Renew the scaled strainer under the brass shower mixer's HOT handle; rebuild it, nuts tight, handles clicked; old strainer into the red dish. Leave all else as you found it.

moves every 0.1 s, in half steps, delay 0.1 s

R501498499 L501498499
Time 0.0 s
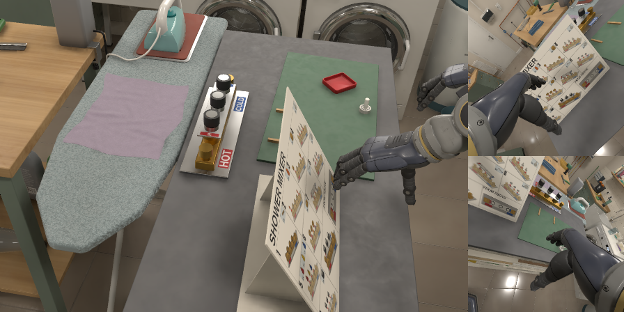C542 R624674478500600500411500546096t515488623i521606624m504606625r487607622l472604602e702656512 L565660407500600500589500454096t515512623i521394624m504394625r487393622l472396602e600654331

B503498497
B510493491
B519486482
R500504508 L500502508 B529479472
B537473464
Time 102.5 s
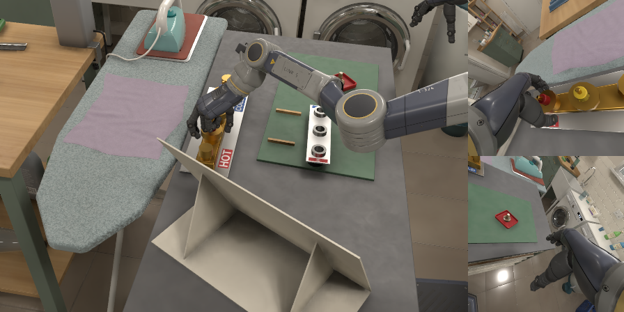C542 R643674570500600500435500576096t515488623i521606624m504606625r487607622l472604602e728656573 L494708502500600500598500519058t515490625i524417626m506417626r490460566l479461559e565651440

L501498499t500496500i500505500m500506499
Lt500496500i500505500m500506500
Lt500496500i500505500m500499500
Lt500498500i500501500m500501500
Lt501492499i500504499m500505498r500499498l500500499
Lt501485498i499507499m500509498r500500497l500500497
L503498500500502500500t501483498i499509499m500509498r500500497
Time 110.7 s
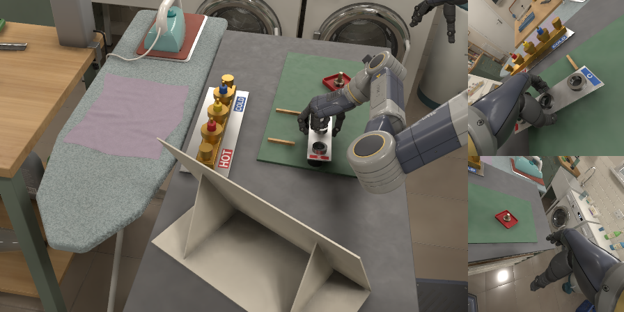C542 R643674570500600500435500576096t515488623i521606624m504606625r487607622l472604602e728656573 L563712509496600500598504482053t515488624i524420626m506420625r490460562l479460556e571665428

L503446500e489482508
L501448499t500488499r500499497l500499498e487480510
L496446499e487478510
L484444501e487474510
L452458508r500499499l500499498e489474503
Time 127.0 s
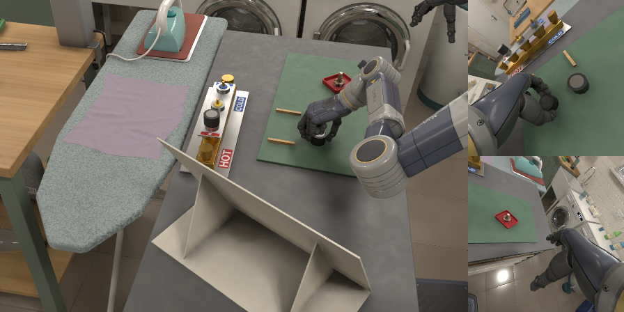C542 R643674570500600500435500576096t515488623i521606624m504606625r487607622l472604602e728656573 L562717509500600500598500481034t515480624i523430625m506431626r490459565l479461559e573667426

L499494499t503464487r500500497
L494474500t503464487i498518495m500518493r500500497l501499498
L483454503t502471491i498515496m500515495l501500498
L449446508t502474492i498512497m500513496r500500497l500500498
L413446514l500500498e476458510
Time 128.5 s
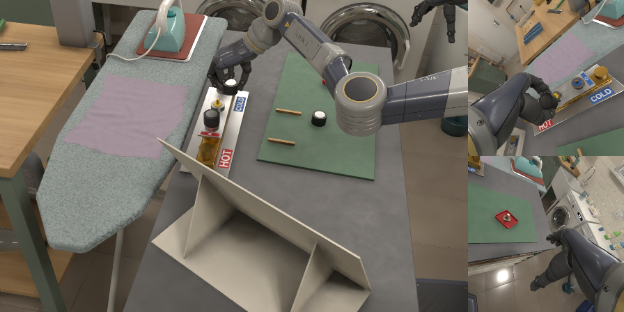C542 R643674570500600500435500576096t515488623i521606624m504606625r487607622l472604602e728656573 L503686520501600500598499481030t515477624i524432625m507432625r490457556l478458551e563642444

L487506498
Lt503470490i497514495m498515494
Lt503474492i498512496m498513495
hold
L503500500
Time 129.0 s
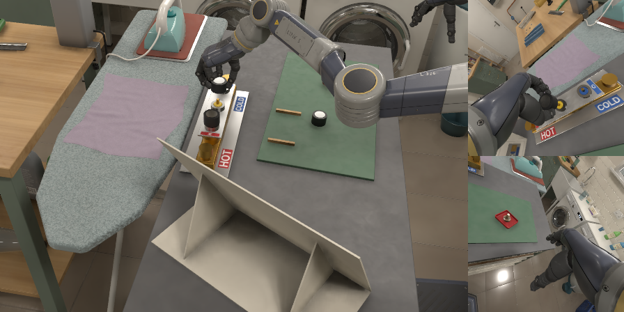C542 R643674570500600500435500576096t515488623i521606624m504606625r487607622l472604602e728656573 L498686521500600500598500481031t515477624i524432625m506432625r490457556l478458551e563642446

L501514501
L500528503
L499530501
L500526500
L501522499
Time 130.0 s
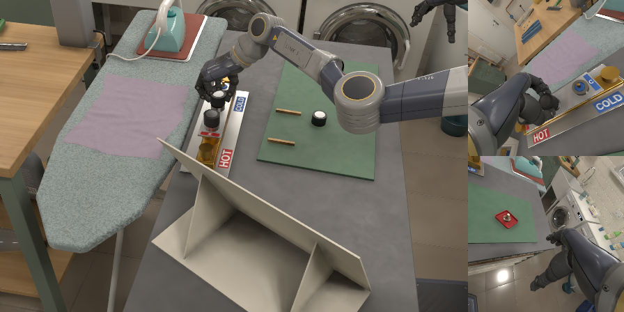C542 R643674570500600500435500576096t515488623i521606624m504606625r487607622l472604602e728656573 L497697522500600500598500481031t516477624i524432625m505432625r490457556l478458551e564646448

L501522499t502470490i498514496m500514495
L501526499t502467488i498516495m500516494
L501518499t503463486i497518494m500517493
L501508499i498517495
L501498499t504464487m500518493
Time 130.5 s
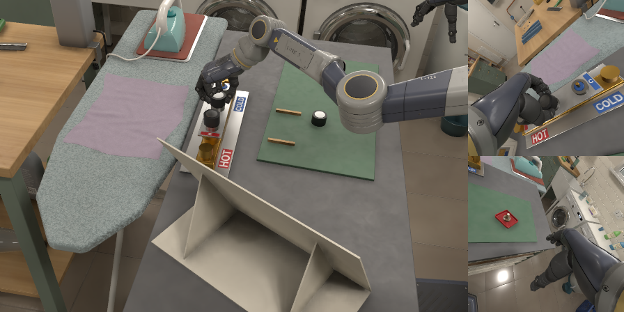C542 R644674570500600500435500576096t515488623i521606624m504606625r487607622l472604602e728656573 L498698522499600500598501481030t515477624i524432625m505432625r490457556l478458551e564647449

L501490499
L501490499
hold
hold
hold
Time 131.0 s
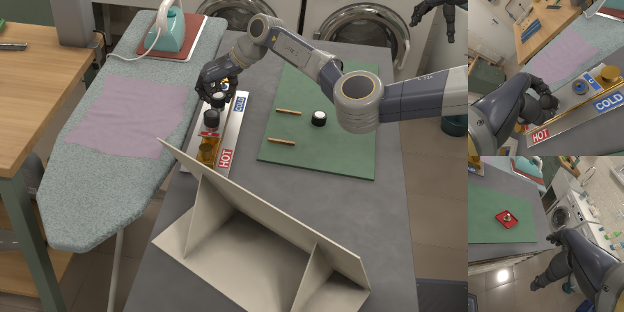C542 R643674570500600500435500576096t515488623i521606624m504606625r487607622l472604602e728656573 L497697522501600500598499481030t516477624i524433625m506432625r490457556l478458551e564646448

Lt502472491i498513496m500514495
Lt501490498i499505499m500505498
Lt500501500i500499500m500499500
Lt500502500i500498500m500498500
Lt500502500i500497500m500497500
Lt500503500i500496500m500496500
Lt500510500i500489500m500488500r500500503l500501501
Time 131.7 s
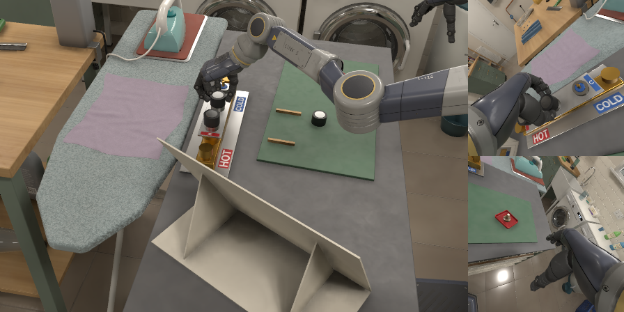C542 R643674570500600500435500576096t515488623i521606624m504606625r487607622l472604602e728656573 L497696522500600500598500481037t516481624i525430625m506429626r490457556l478458551e564646448

L503496497t500514500i500484500m500484500r500501504l501502505
L503478497t500510500i499488500r500502507l500501504
L504456499r500501504l500501503
L514446500m500499500r500499503l500500502
L531450500500502500500i500499500r500500502e493478490
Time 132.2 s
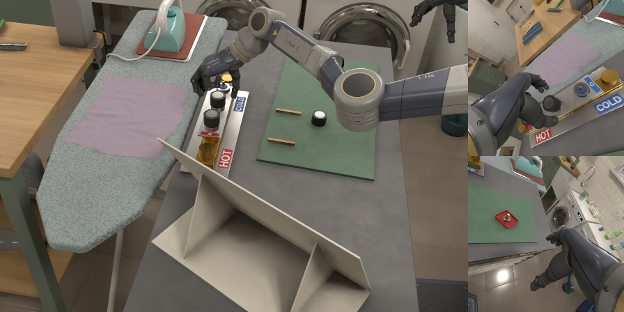C542 R643674570500600500435500576096t515488623i521606624m504606625r487607622l472604602e728656573 L497692522500600500598500481066t515494624i524413625m506412626r490459562l478460556e564644448

L561480502500504500500t500499500r500500502l501500502e496496476
L589514506499506499500e502520473
L607534507499508499500r500501501l500500502e506534475
L616540510500510500500r500501501e507536479
L620544512500510500500r500501501e510536487
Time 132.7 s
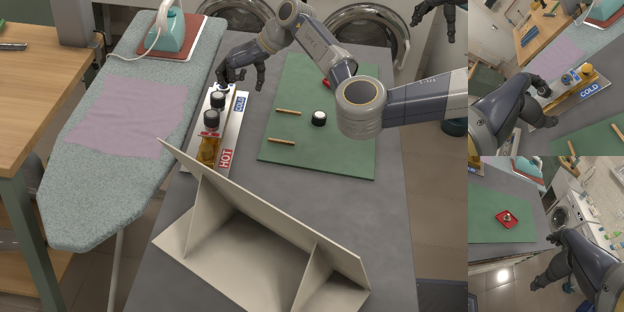C542 R643674570500600500435500576096t515488623i521606624m504606625r487607622l472604602e728656573 L516689524499600500597500477066t515494624i524413625m506412626r490459565l479461558e563646441

L620544509499508499500e511534497
L620542509500508497500e513534504
L619542510500508497500e513534510
L616540510499508499500e514532520
L607538510500508500500e514530523
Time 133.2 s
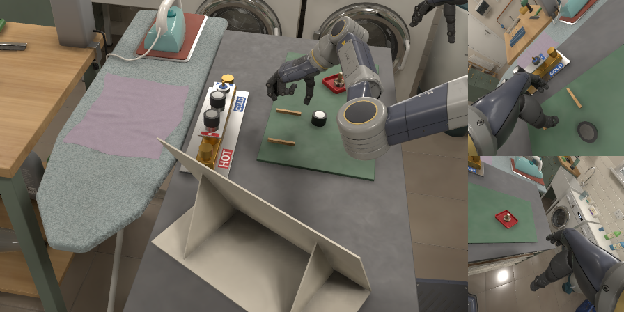C542 R643674570500600500435500576096t515488623i521606624m504606625r487607622l472604602e728656573 L548701527500600500595500469066t515494624i524413625m506412626r490460566l478460559e566655439

L582530507500506500500
L551522504499504499500
L523512500
L507504499
hold
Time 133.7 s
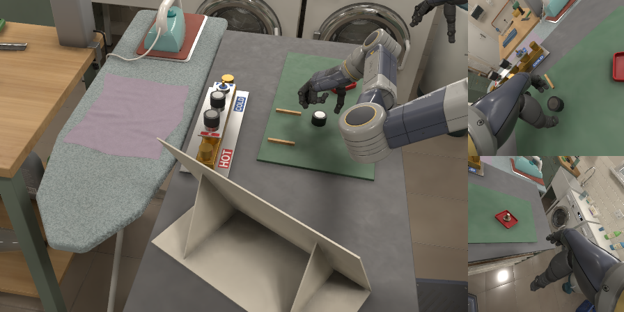C542 R643674570500600500435500576096t515488623i521606624m504606625r487607622l472604602e728656573 L566708529500600500593500464066t515494624i524413625m506413626r490460566l478460559e569661443

hold
L500510497t500495500i500504500m500504500
L500522497i500505500m500505500
L500526497t499495500i500505500m500505500
L499526499t499495500i500505500m500505500
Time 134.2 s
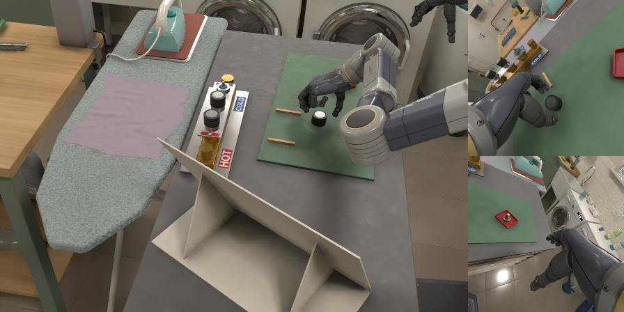C542 R643674570500600500435500576096t515488623i521606624m504606625r487607622l472604602e728656573 L566712529500600499593500464058t516490624i524417625m506417626r490460566l478460559e570662443

L499526499t500496500i500505500m500506500
L500522497t500496500i500505500m500506500e503504497
L500512497t500496500i500505500m500506500
Lt500496500i500505500m500506500
L501500499t500496500i500505500m501506500
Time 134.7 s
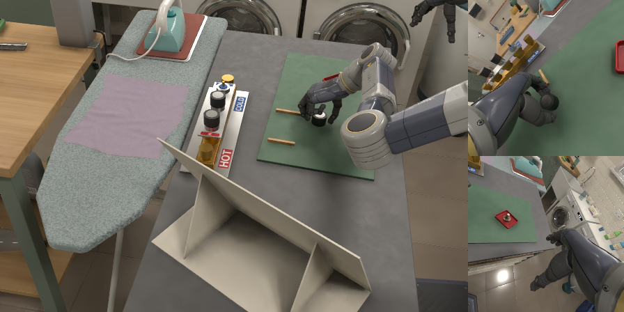C542 R643674570500600500435500576096t515488623i521606624m504606625r487607622l472604602e728656573 L566717529500600500593500464043t515483624i524425625m506426626r490460566l478460559e571664442

Lt500496500i500505500m501506500
Lt500496500i500505500m500506500
Lt500496500i500505500m500506499
Lt500499500i500501500m500502499
Lt501484497i499506498m500507497r500500499l501500499
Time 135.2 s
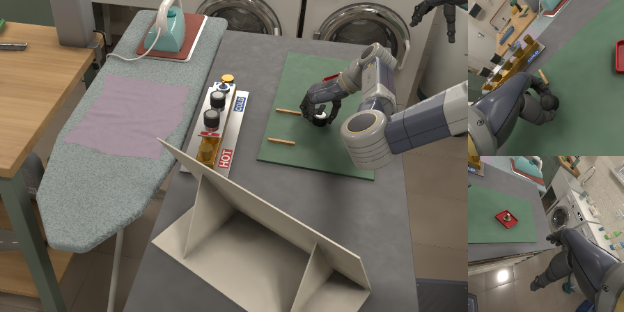C542 R643674570500600500435500576096t515488623i521606624m504606625r487607622l472604602e728656573 L566717529500600500593500464034t515481625i524431626m507433626r490460566l478460559e571664442

Lt503470491i498513496m499513494r500500497l501500498
L501494499t504461485i498518494m499518492l501500497
L494474500t504464486r500500497
L480454503500498500500t503464486i498520494m499519492r500500497l500500498
L448446509500496500500i497520494m499520492r500500497l500500498
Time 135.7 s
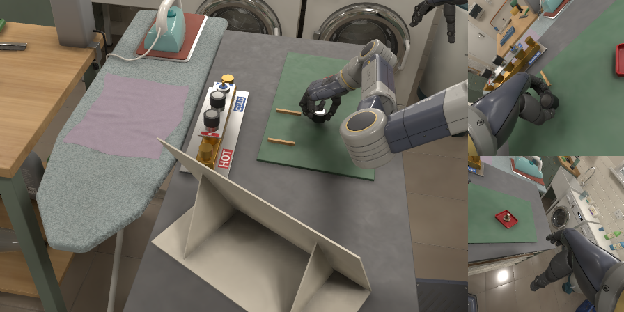C542 R643674570500600500435500576096t515488623i521606624m504606625r487607622l472604602e728656573 L565714529500600500593500464029t515476624i524432625m506433625r490460562l479460556e570664442

L415446516500494500500r500500497l500499498e481460512
L394446520500492500500e480452517
L387448521501490501500t504464486r500499497l500499498e485456522
L387448521501490501500e490458530
L387448521501492501500e492458535
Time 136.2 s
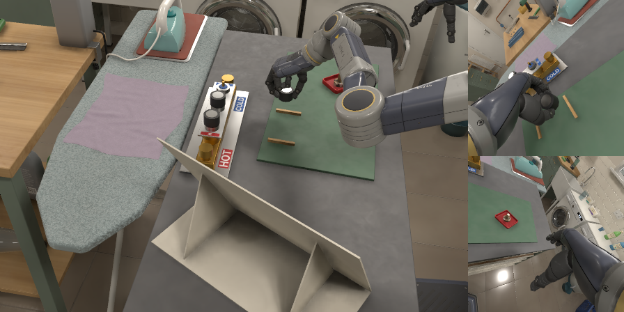C542 R643674570500600500435500576096t515488623i521606624m504606625r487607622l472604602e728656573 L539700534500600499596500471029t515477624i524432625m507433625r490459558l479459553e566653446

L387448521501492501500r499499499l500499498e496458545
L388448519501490501500e502456557
L396452520501492501500e507454565
L408458517501494501500r500498499
L436478512500494503500
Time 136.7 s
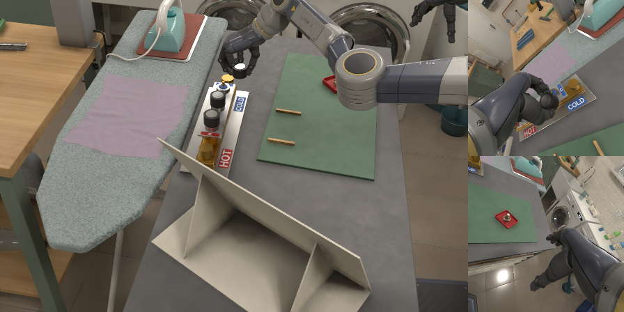C542 R643674570500600500435500576096t515488623i521606624m504606625r487607622l472604602e728656573 L509687540501600500598499479029t515477624i524432625m507433625r490458556l478458551e566641459

L467500504
L489506500
hold
hold
hold
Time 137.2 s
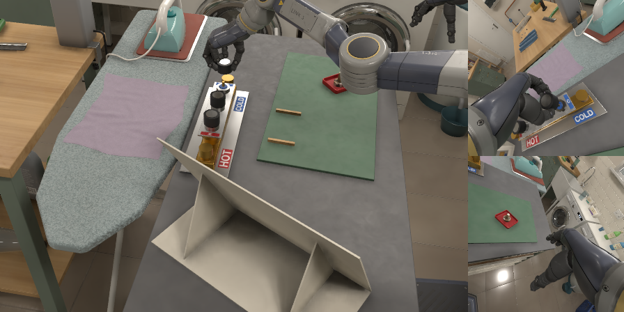C542 R643674570500600500435500576096t515488623i521606624m504606625r487607622l472604602e728656573 L502686541500600500598500481029t515477624i524432625m507433625r490457556l478458551e568637467

hold
hold
hold
L504498496
hold
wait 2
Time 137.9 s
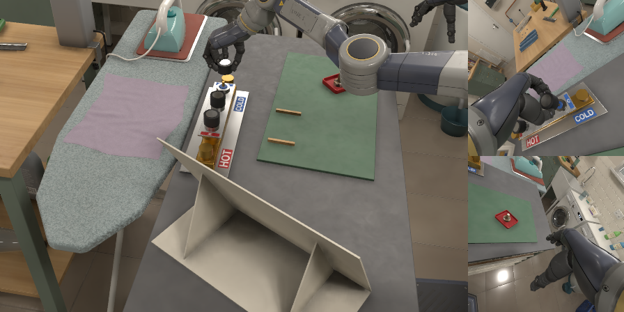C542 R643674570500600500435500576096t515488623i521606624m504606625r487607622l472604602e728656573 L502686541500600499598500481029t515477624i524432625m507433625r490457556l478458551e568638467

L500514497501500504500
L500530497501500507500
L500534497
L500526497500500503500
L501522499
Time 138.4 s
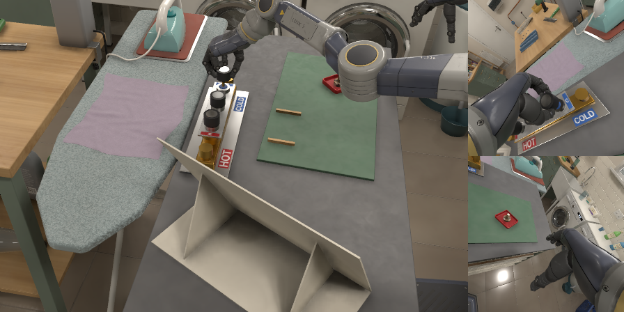C542 R643674570500600500435500576096t515488623i521606624m504606625r487607622l472604602e728656573 L501692541497600500598503481029t515477624i524432625m507433625r490457556l478458551e568641466

L501520499
L503520497
L503518497
L503516497
L503516497t505464486i497520493
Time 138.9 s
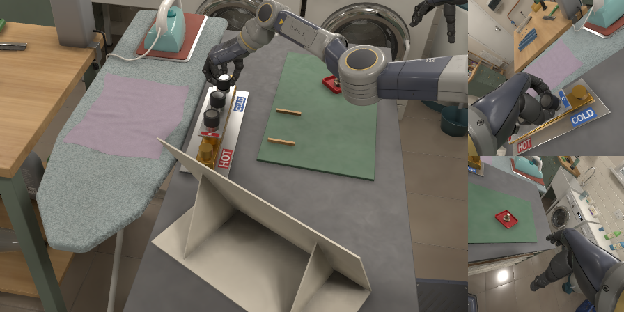C542 R643674570500600500435500576096t515488623i521606624m504606625r487607622l472604602e728656573 L501697541496600500598504481029t514477624i524432625m507434625r490457556l478458551e569644467

L503524497
L503528497
L503520497
L501510499t505464486i498519494m499519492
L501500499
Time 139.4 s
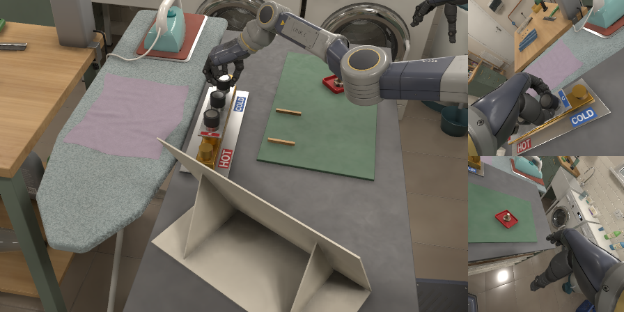C542 R644674570500600500435500576096t515488623i521606624m504606625r487607622l472604602e728656573 L501698541495600500598505481029t514476624i524432625m507434625r490457556l478458551e569644467

L503492497
L503492497
hold
hold
Lt502481495i498510497m499510496
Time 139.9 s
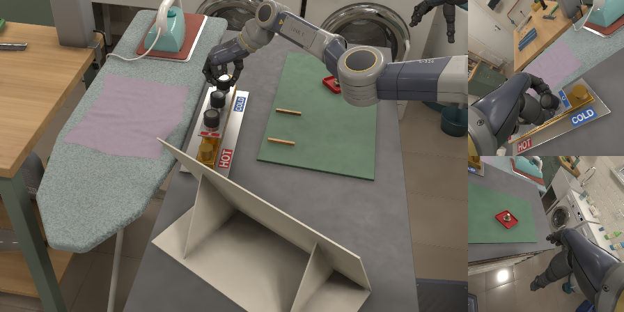C542 R643674570500600500435500576096t515488623i521606624m504606625r487607622l472604602e728656573 L501697541496600500598503481029t515477624i525432625m507434626r490457556l478458551e569644466

Lt499500500i500501500m500501500
Lt500501500i500499500m500499500
Lt500502500i500498500m500498500
Lt500502500i500497500m500497500
Lt500506500i500493500m500491499r500501502l500501501
Lt500508500i499490500m500488499r500503504l501503503
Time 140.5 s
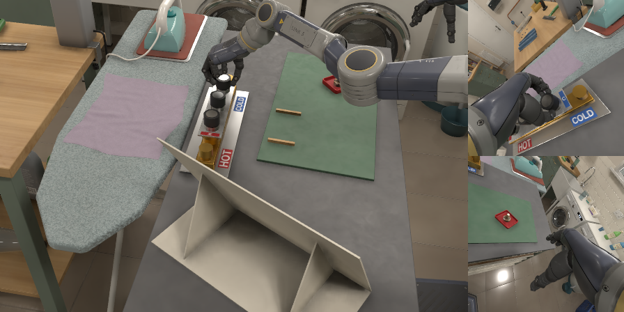C542 R643674570500600500435500576096t515488623i521606624m504606625r487607622l472604602e728656573 L501697541496600500598504481036t515481624i525429626m507430626r490457556l478458551e569644466

Lt500505500i499494500m500492499r500501505l500501504
Lt500501500r500501503l500501503
Lm500501500r500500502l501501505
L503486497r500500502
L503466497r500500502l501500504
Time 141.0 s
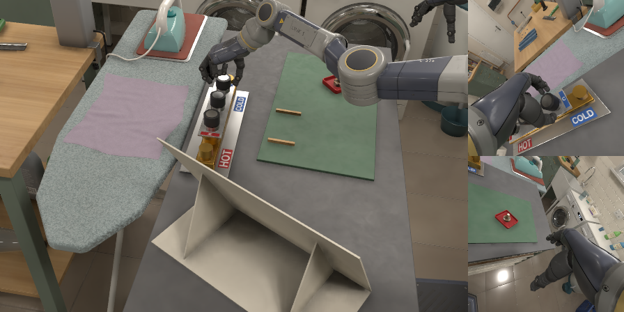C542 R643674570500600500435500576096t515488623i521606624m504606625r487607622l472604602e728656573 L501697541496600500598504481051t514486624i524421626m507420625r490459561l478461556e569644466

L503452497r500500502l500500502e496476501
L503450497r500500502e496472504
L501462499r500500502e500478503
L501482499
Lr500501501
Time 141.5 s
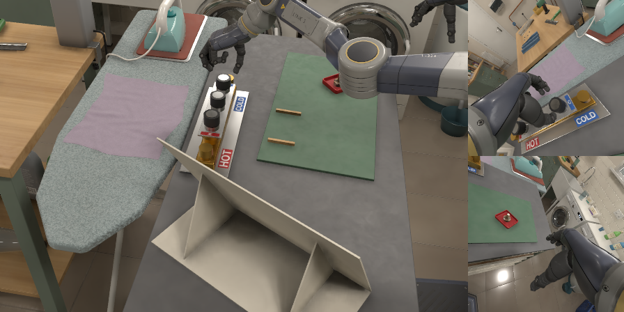C542 R643674570500600500435500576096t515488623i521606624m504606625r487607622l472604602e728656573 L501686541496600500598504481050t514486624i524421626m507421625r490459565l479461560e567638466

hold
hold
L499490470501494499500t501497500i499502500m500501500
L497478439500486497500t501488499i499506499m500505499r500500499l500499498
L490466406499480493500t501496500i500502500m500502500r500500501l500499500
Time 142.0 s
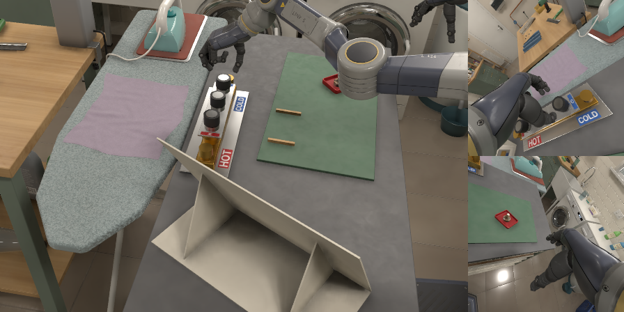C542 R643674570500600500435500576096t515488623i521606624m504606625r487607622l472604602e728656573 L500685537497600500599503484048t515484624i524422626m507422625r490460566l479461560e567638464

L486458388500476492500t501489498i500506499m500506499r500499499l500500499
L485454378500474492500t500504500i500499500m500500501r500500501l500500501
L488454378499474490500t499505501e487480426
L486454380500474489500
L486454380500472489500m500499500
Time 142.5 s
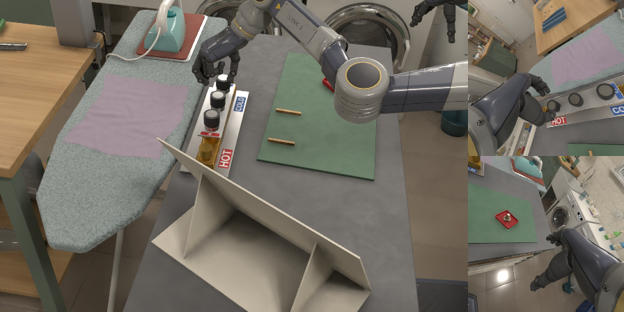C542 R643674570500600500435500576096t515488623i521606624m504606625r487607622l472604602e728656573 L497673507504600500600496507042t515482624i524424625m507425626r490460566l478461559e561636443

L488454378502472490500
L488454378502474490500
L486454380502474490500e505476445
L486454380502474490500e506470449
L488454378503474492500e506470452
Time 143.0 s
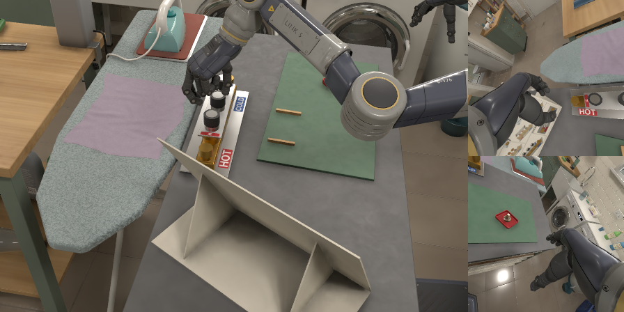C542 R643674570500600500435500576096t515488623i521606624m504606625r487607622l472604602e728656573 L493661474513599504594487532044t515483625i524424625m507424625r490460566l478461560e562631425

L489454380503474492500e511472456
L489454380503472492500e510472465
L489456380503472492500e512468469
L493458378504474493500
L503462377503474494500
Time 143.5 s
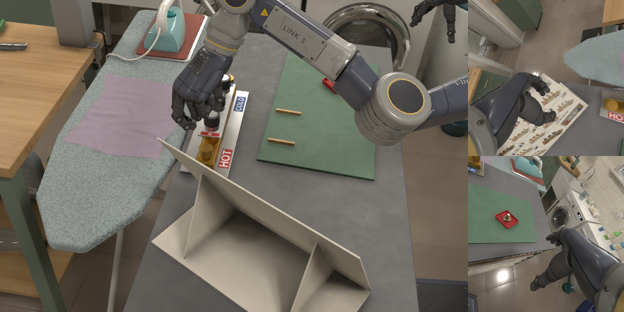C542 R643674570500600500435500576096t515488623i521606624m504606625r487607622l472604602e728656573 L490649441519597512581478554044t515483625i524424625m507424625r490460566l478461560e565623412

L526476380503474494500
L549488383504476496500
L568500392504480496500e548518414
L576508404504482496500e554522417
L566510425503486494500e546520439
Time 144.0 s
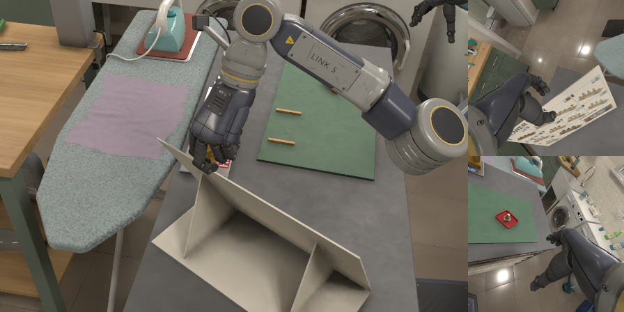C542 R643674570500600500435500576096t515488623i521606624m504606625r487607622l472604602e728656573 L501646410519596521567472569044t515483625i524424625m507424625r490460566l478461560e573623395

L547506448501492496500
L524502476501496499500
L510502493
hold
L503498500
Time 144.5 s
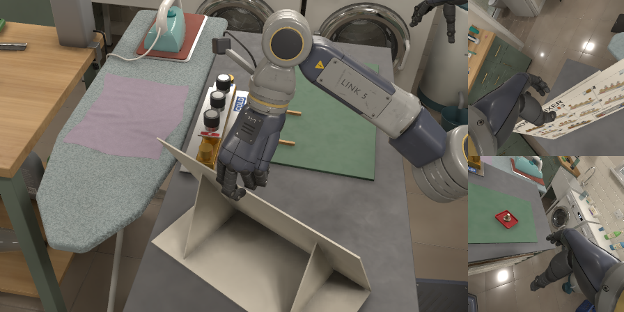C542 R643674570500600500435500576096t515488623i521606624m504606625r487607622l472604602e728656573 L509647401520595523562469572044t515483625i524424625m507424625r490460566l478461560e581626385

hold
hold
hold
L504496501
hold
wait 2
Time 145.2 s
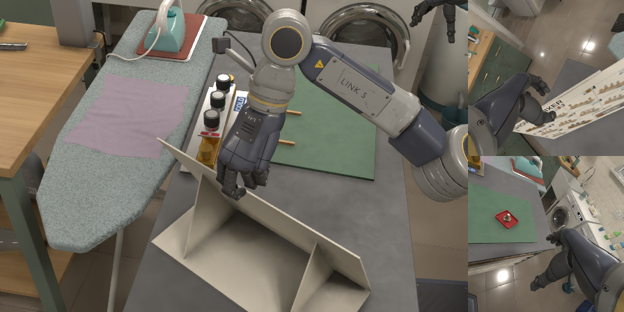C542 R643674570500600500435500576096t515488623i521606624m504606625r487607622l472604602e728656573 L509647401520595523562469572044t515483625i524424625m507424625r490460566l478461560e581626385

L506512503t500495500i500504500m500505500
L510526507t500494500
L511534509t500494500i500504500m500505500
L511534509t500495500i500504500m500505500
L511534509t500495500i500504500m500505500
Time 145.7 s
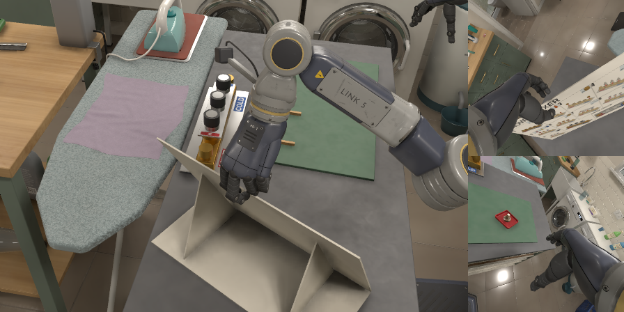C542 R643674570500600500435500576096t515488623i521606624m504606625r487607622l472604602e728656573 L510653402520595523562469572033t515477625i524428625m507430625r490460566l478461560e582630384

L510530507t500495500i500504500m500505500
L511528506t500495500i500504501m500505500
L510524504t500495500i500504500m500505500
L506514503t500495500i500505500m500506500
Lt500495500i500506500m500506500
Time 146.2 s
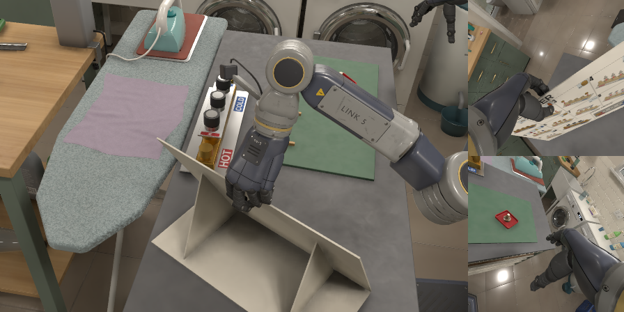C542 R643674570500600500435500576096t515488623i521606624m504606625r487607622l472604602e728656573 L512661404520595523562469572018t515469625i524435626m507438626r490460566l478461560e584637383

Lt500495500i500505500m500506500
Lt500494500i500506500m500501500
Lt500494500i500506500
Lt500494499i500506499m500499499
Lt500497499i500503499m500503499
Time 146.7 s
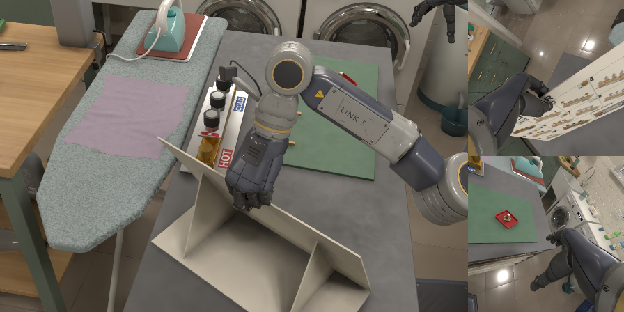C542 R643674570500600500435500576096t515488623i521606624m504606625r487607622l472604602e728656573 L512661404520595523562469572003t515461625i524443626m507442626r490460566l478461560e584637383

Lt501489495i499506497m499508497r500500498l501500499
Lt502478490i497511495m499512495r500500497l501500497
L506496503t504472486i496515494m499514493r500500497
L514488512i497514494r500500497l501500497e499490499
L524482522t504474487r500500497
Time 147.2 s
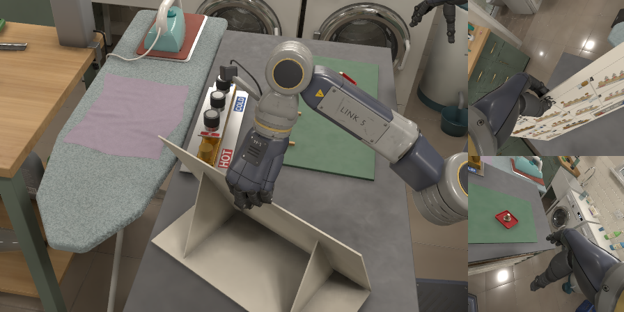C542 R643674570500600500435500576096t515488623i521606624m504606625r487607622l472604602e728656573 L512661405520595523562469572000t515457623i523445625m507445625r490460563l479461557e584637383

L529478530r500500497l500500498
L533476534r500500497l500500498e500482497
L533474534e506472492
L532470530r500499497l500499498e506466492
Re501500501 L522456520e504446493
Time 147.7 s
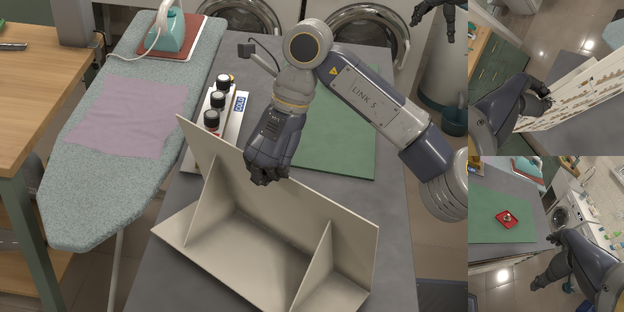C542 R643674570500600500435500576096t515488623i521606624m504606625r487607622l472604602e728656573 L520656413520595523562470572000t516458624i524446625m508446624r490460559l479460554e585633381

L515444510501504499500e506430494
L518450507501520499500t503473486r499499499l500499499e517434489
L525468509500534500500e526456483
L530484510500542500500
L530492510500544500500r500498499l500499499
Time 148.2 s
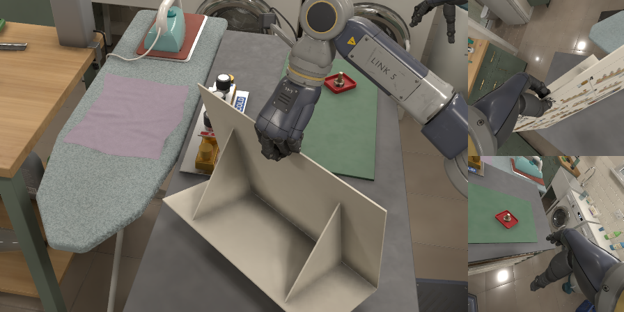C542 R643674570500600500435500576096t515488623i521606624m504606625r487607622l472604602e728656573 L525646417524595519573470561000t516458624i524446625m508446624r490459557l478459552e589619378

L530498510501544501500
L532500510501544499500
L534498512501544499500e514510489
L532496513500544500500e514510489
L531496512501544501500e513514490
